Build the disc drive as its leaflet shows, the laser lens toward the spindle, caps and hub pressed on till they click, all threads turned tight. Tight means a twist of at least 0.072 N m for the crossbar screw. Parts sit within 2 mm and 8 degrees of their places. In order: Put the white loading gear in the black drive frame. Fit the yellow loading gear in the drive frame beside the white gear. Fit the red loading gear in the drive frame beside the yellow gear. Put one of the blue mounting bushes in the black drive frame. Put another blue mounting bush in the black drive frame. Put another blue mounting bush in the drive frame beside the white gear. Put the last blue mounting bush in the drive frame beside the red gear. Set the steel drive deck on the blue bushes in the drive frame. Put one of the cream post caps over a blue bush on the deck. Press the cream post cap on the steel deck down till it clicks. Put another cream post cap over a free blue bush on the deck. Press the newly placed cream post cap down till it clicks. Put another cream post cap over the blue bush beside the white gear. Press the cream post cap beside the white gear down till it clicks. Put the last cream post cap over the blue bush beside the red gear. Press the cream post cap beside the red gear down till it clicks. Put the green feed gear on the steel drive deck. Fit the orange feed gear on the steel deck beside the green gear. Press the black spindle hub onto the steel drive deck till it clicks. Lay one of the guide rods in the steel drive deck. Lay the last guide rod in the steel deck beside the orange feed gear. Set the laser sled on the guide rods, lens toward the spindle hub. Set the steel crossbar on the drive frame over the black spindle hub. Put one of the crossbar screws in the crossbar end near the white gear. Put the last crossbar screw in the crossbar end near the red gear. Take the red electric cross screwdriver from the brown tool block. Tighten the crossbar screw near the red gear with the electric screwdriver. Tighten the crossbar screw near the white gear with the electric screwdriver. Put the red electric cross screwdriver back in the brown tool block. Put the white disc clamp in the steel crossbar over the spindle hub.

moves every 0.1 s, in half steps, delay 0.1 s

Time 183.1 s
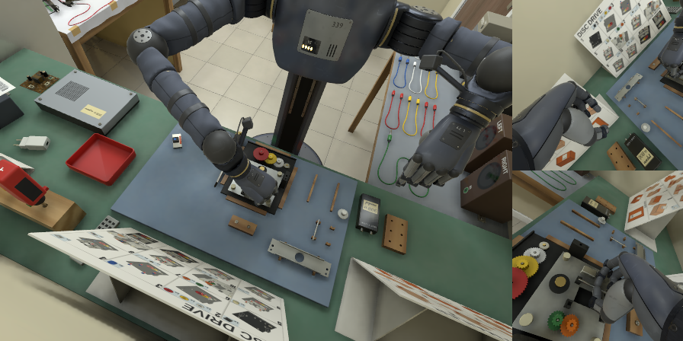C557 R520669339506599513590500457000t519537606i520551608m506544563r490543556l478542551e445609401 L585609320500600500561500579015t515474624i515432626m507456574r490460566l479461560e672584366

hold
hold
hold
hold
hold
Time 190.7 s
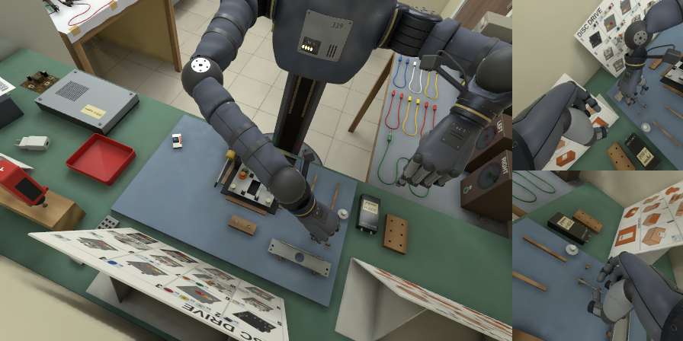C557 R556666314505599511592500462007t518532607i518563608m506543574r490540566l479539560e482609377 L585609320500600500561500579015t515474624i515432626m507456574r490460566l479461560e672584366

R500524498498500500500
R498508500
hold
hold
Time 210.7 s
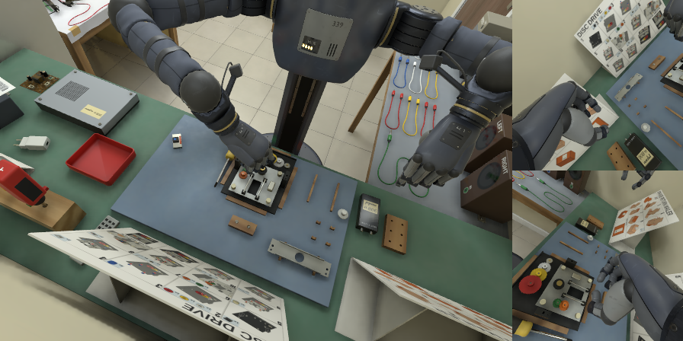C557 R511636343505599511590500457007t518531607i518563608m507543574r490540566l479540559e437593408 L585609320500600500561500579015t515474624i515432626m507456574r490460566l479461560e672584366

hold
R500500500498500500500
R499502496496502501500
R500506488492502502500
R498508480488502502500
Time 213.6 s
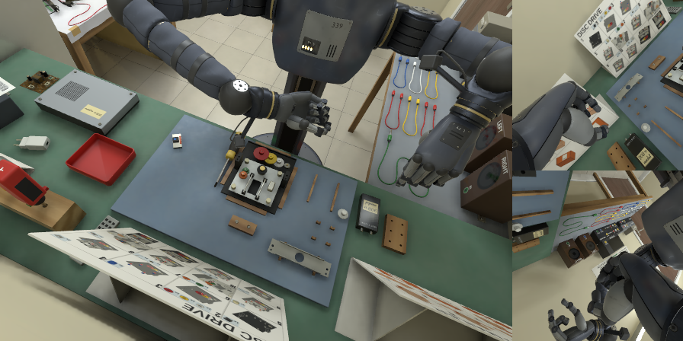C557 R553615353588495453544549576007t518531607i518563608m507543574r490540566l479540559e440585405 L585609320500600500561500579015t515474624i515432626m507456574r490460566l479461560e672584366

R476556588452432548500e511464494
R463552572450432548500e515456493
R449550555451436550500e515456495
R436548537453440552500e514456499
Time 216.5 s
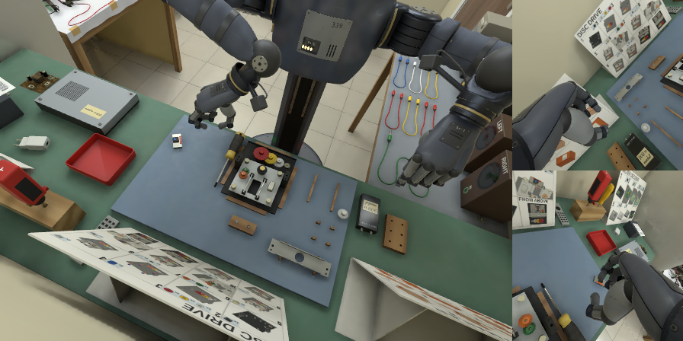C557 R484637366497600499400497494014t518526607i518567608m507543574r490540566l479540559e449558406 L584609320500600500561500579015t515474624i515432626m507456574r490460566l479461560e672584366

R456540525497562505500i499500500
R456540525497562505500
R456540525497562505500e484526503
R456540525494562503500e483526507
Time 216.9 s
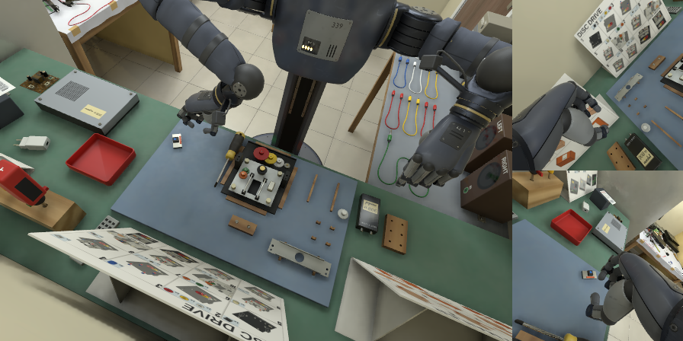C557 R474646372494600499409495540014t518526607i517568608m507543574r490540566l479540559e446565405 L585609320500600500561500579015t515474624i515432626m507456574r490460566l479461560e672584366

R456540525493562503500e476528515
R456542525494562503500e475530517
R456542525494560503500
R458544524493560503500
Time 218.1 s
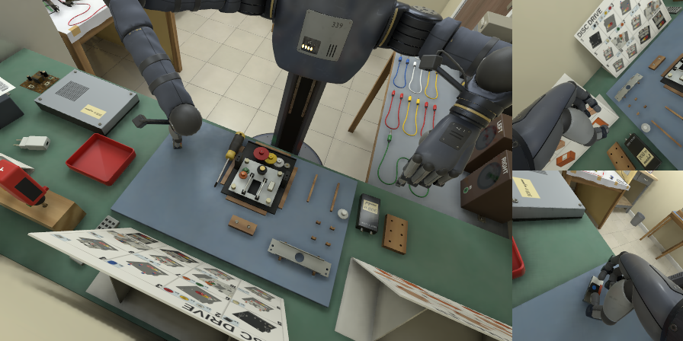C557 R456670382486599497480500598014t518526607i517568608m507543574r490540566l479540559e434583415 L585609320500600500561500579015t515474624i515432626m507456574r490460566l479461560e672584366

hold
R500500500
R500506502
R500512502
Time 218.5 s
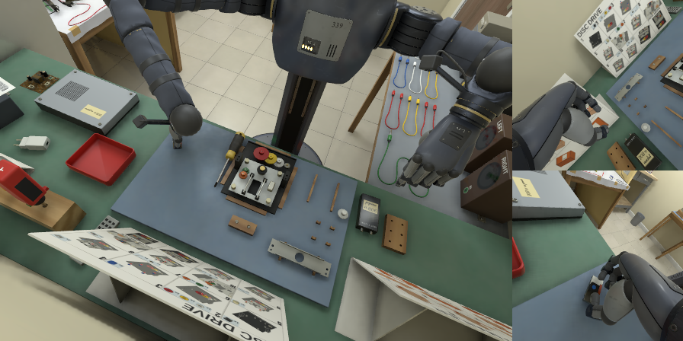C557 R456670382486599497480500598014t518526607i517568608m507543574r490540566l479540559e434583414 L585609320500600500561500579015t515474624i515432626m507456574r490460566l479461560e672584366

R500512502
R500508502
hold
R500500500
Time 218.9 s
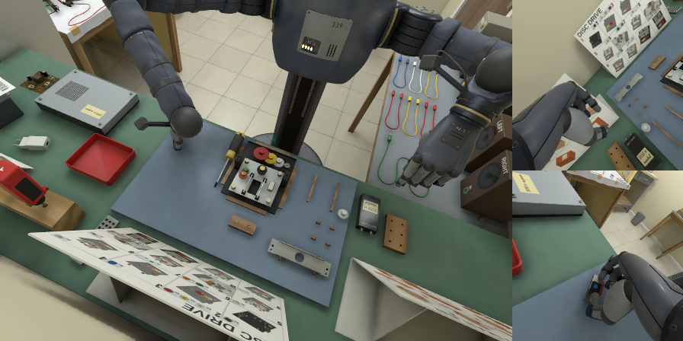C557 R456673383486599497480500598014t518526607i517568608m507543574r490540566l479540559e434585414 L585609320500600500561500579015t515474624i515432626m507456574r490460566l479461560e672584366

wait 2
Rt500505500i501495500
hold
Ri501495500
Rt500502500i501495500
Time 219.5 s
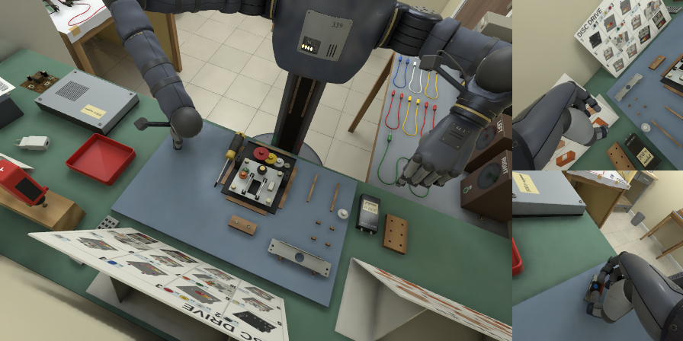C557 R456673383486599497480500598008t518530607i518563608m507543574r490540566l479540559e434585414 L585609320500600500561500579015t515474624i515432626m507456574r490460566l479461560e672584366

Ri500495500
Rt500502500i500495500
Rt500500499i500499499
Rt500502498i501497498m500500498r500500498l500500498
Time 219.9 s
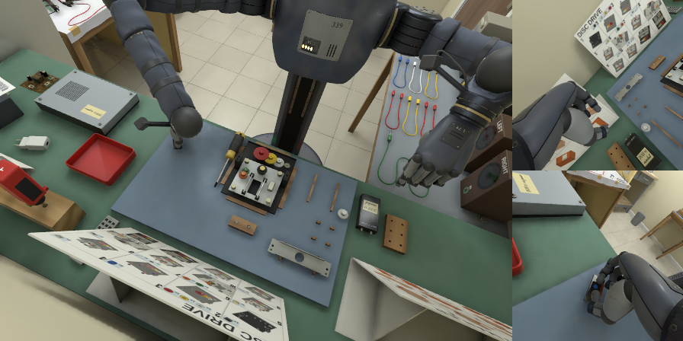C557 R456672383486599497480500598006t518531607i518560609m507543574r490540566l479540559e434585414 L585609320500600500561500579015t515474624i515432626m507456574r490460566l479461560e672584366

Ri501497497m500500497r500500497
Rt501505498i501495498m500500497l500500497
Ri501494498m500500497r500500497
Rt500505498i501493497m500500497r500500497l500500498
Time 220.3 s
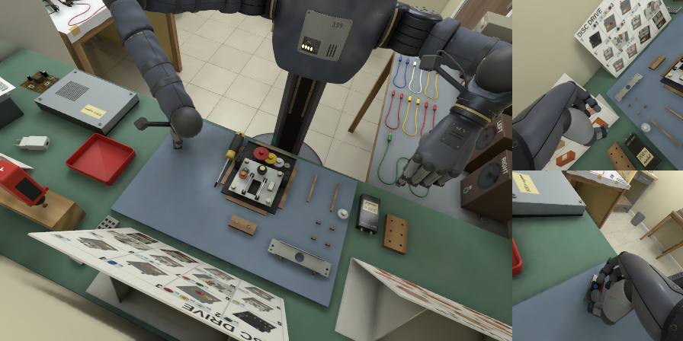C557 R456673383486599497480500598006t518531606i518560608m507543571r490540563l479540557e434585414 L585609320500600500561500579015t515474624i515432626m507456574r490460566l479461560e672584366

Rt500506497m500500497l501501498
Ri501492496m500500497r500500497l501501498
hold
Rm500500497r500501497l500500498
hold
R498498500m500500497r500501498l500500498
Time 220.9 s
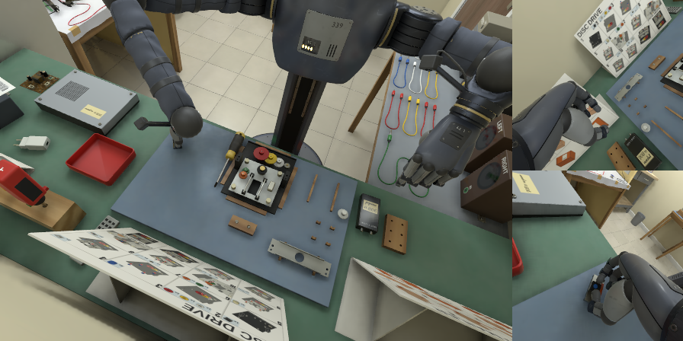C557 R456672383486599497480500598006t518532607i518560608m507544566r490541559l479541554e434584414 L585609320500600500561500579015t515474624i515432626m507456574r490460566l479461560e672584366

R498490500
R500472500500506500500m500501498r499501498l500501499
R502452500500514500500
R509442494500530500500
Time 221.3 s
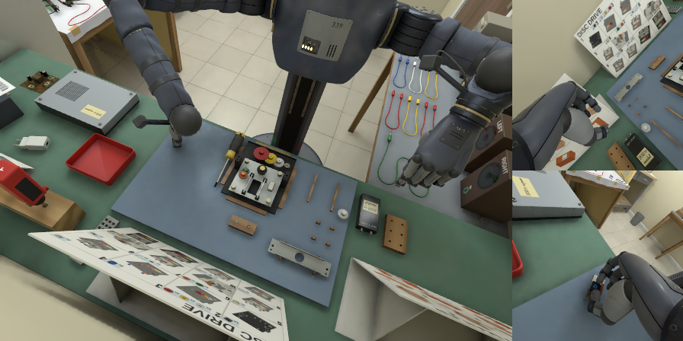C557 R456670383486599498481500598006t518531607i518560608m507544563r490542557l479541552e434583415 L585609320500600500561500579015t515474624i515432626m507456574r490460566l479461560e672584366

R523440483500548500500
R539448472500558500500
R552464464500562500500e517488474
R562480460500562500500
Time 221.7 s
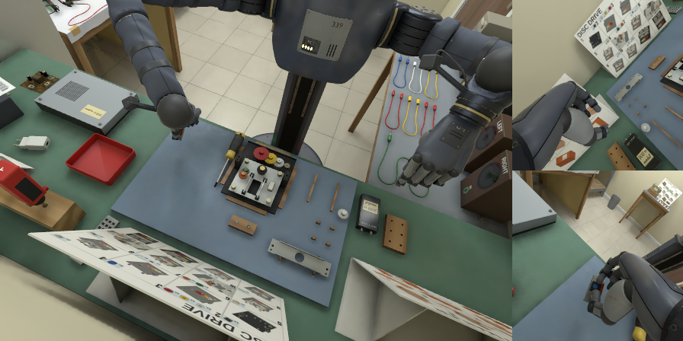C557 R460657379486599502513500599005t518532607i518559608m507545563r490542556l478542551e434580416 L585609321500600500561500579015t515474624i515432626m507456574r490460566l479461560e672584366

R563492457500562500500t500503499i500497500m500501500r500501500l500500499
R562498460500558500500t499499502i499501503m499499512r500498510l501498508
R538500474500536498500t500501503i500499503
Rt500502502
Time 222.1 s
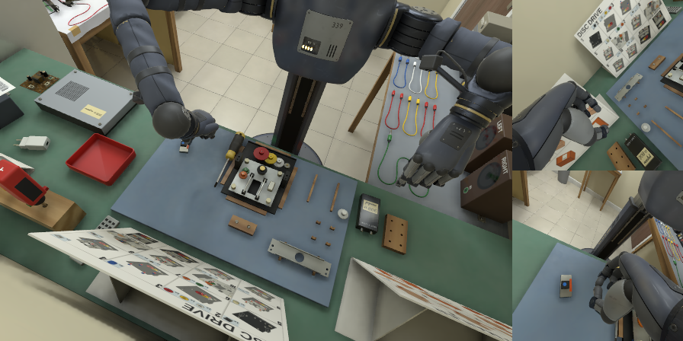C557 R474654370488599508556500583000t518538604i519552606m507544565r490542558l478541552e438580409 L585609320500600500561500579015t515474624i515432626m507456574r490460566l479461560e672584366

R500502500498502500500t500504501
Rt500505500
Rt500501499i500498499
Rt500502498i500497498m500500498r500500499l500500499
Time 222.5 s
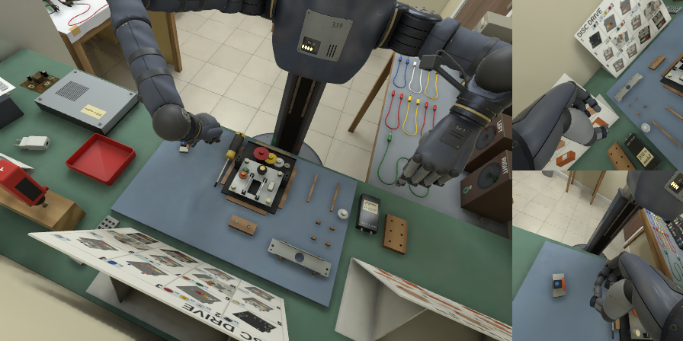C557 R475655369488599508561500579000t518540607i519552608m506543574r490540566l479539559e438580409 L585609320500600500561500579015t515474624i515432626m507456574r490460566l479461560e672584366

R493506505500492500500t500499499i500499499
R481514516500482500500t500494502i499507500m500500499
R468526524500466500500t500488501i498514500m500500501r500500501l500500501
R459534532500452500500t500488501i498515500
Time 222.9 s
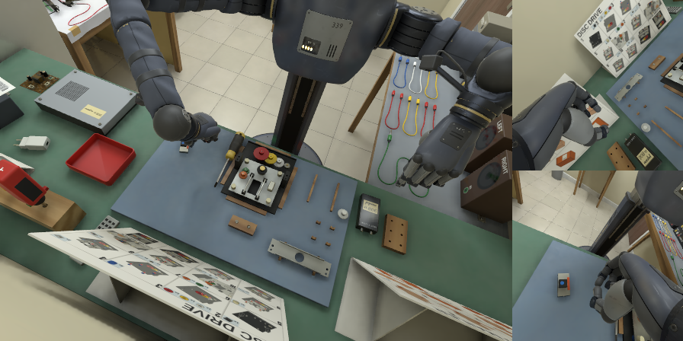C557 R473657371488599507553500585000t517537607i519555608m506543573r490540565l479539559e438580409 L585609320500600500561500579015t515474624i515432626m507456574r490460566l479461560e672584366

R455540533500446500500m500500501
R457542533502444500500t500496499
R470542524502454500500t500499499i500501500
R484538513500470500500
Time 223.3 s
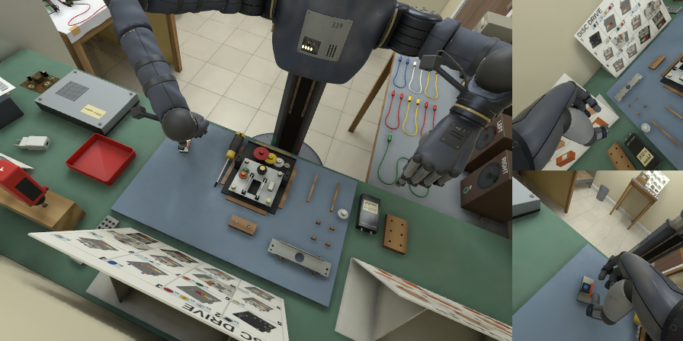C557 R464666378487599502515500599014t517526607i517568608m506543574r490540566l478539560e436583411 L585609320500600500561500579015t515474624i515432626m507456574r490460566l479461560e672584366

R495526505500484500500
hold
R500502500
hold
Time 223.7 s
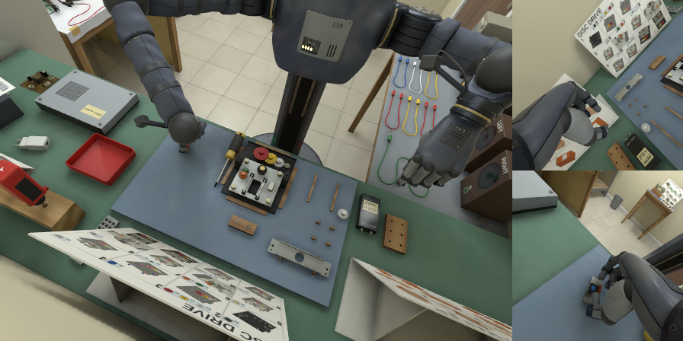C557 R462670379487599501505500600014t517527606i517568608m506543574r490540566l478539560e436586411 L585609320500600500561500579015t515474624i515432626m507456574r490460566l479461560e672584366

hold
R500504500498500502500
R500512500
R500512502
R498508500
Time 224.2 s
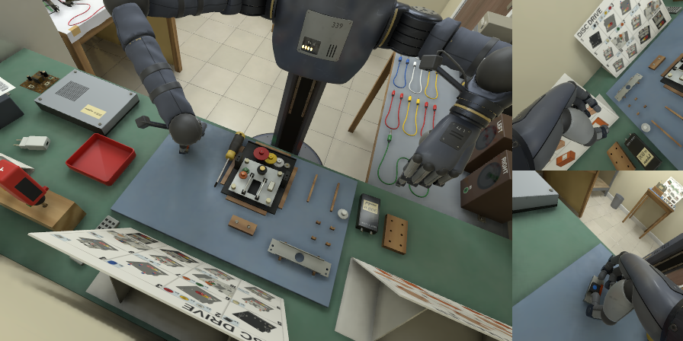C557 R462672379485599501505500600014t517527606i517568608m506543574r490540566l478539560e436586411 L585609320500600500561500579015t515474624i515432626m507456574r490460566l479461560e672584366

R498504500
hold
hold
Rt500505500i500495500
hold
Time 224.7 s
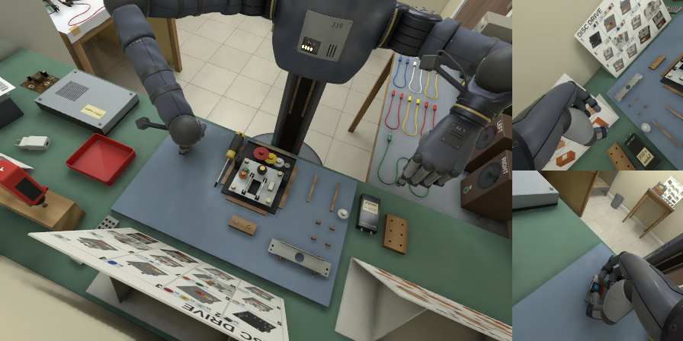C557 R462673379486599500505500600014t517527606i517568608m506543574r490540566l478539560e436587410 L585609320500600500561500579015t515474624i515432626m507456574r490460566l479461560e672584366

Ri501495500
Ri501495500
Rt500501500i501495500
Rt500501500i500495500
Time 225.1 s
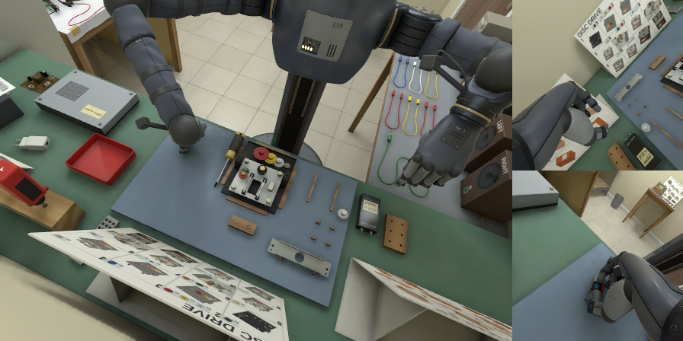C557 R462673379486599500505500600006t517531606i518561608m506543574r490540566l478539560e436587410 L585609320500600500561500579015t515474624i515432626m507456574r490460566l479461560e672584366

Rt500499499i500499499
Rt500502499i500497498m500500499r500500498l501500499
Rt501503498m500500497r500500497l501500497
Rt501504498i501496498
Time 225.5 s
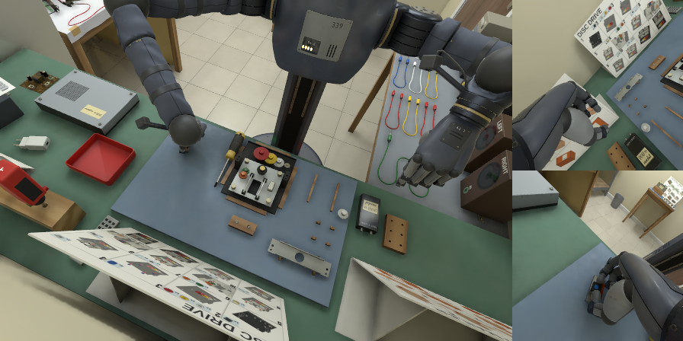C557 R462673379486599500505500600006t517531606i518560608m506543573r490540565l479539559e436587410 L585609320500600500561500579015t515474624i515432626m507456574r490460566l479461560e672584366

Rt500504498i501494498m500500497r500500497
Rt500505498i501494497m500500497r500500497l500500498
Ri501493497m500500497l500500498
Rm500500497r500500497l501501498
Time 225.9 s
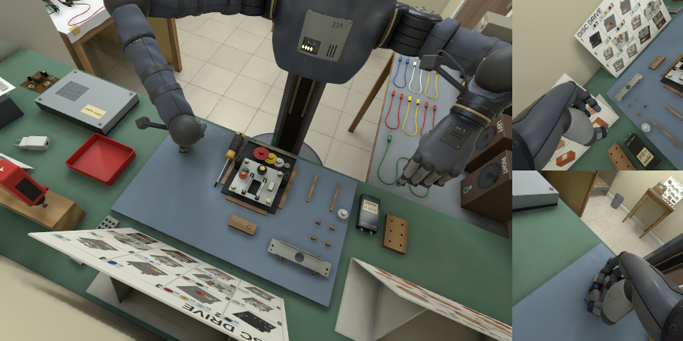C557 R462673379486599500505500600005t518532606i518560608m506543569r490540562l479540556e436587410 L585609320500600500561500579015t515474624i515432626m507456574r490460566l479461560e672584366

Rm500500497r500501497l501501498
hold
Rm500500497r500501497l500500498
R500500500
R500492500m500501498r500501498l500501498e502488500
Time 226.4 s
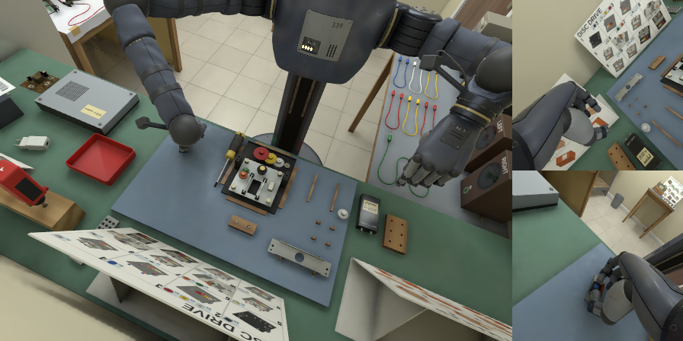C557 R462672379486599500505500600005t518532607i518560608m506543566r490541558l479541553e436587410 L585609320500600500561500579015t515474624i515432626m507456574r490460566l479461560e672584366

R500480500500502500500
R502460500500512500500
R506444497500526500500t499506497m500501499r500501499l500501499
R518436486500542500500
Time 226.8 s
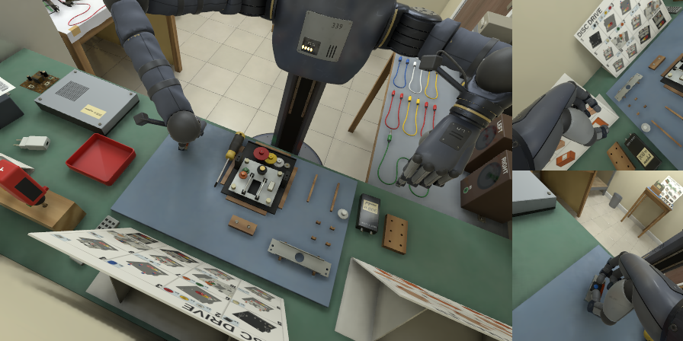C557 R462668379486599501509500600006t518532607i518560608m506544564r490541557l479541551e436584412 L585609320500600500561500579015t515474624i515432626m507456574r490460566l479461560e672585366

R534442475500556500500
R550460466502560500500
R560476460502560500500
R563490457500560500500
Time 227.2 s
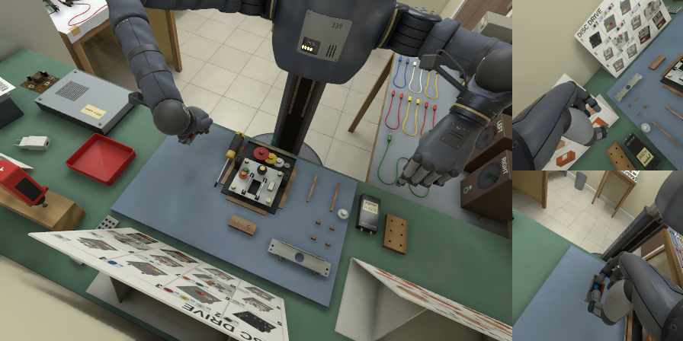C557 R469656375487599506545500589006t517532607i518560608m506545563r490542556l478542551e436580412 L585609321500600500561500579015t515474624i515432626m507456574r490460566l479461560e672585366

R565496455498560500500e514498479
R565500457500560500500e513500481
R565500457500562500500e510502486
R565502457500562500500e507498493
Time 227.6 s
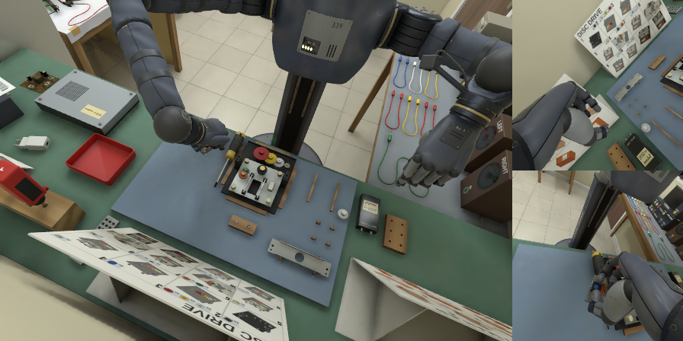C557 R483654365491599512580500560006t517532607i518560608m506545563r490542556l478542551e439580407 L585609320500600500561500579015t515474624i515432626m507456574r490460566l479461560e672584366

R565502457498560500500
R563502457498560500500
R563502457498560498500
R565504457498560498500
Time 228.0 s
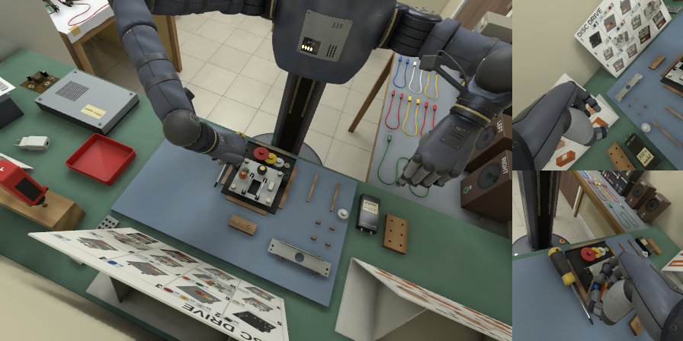C557 R497655355496599516598501518006t517532607i518560608m506545563r490542556l478542551e441580405 L585609320500600500561500579015t515474624i515432626m507456574r490460566l479461560e672585366

R563508459498560500500
R562518462498558500500
R552528466498548500500
R531538480498526500500
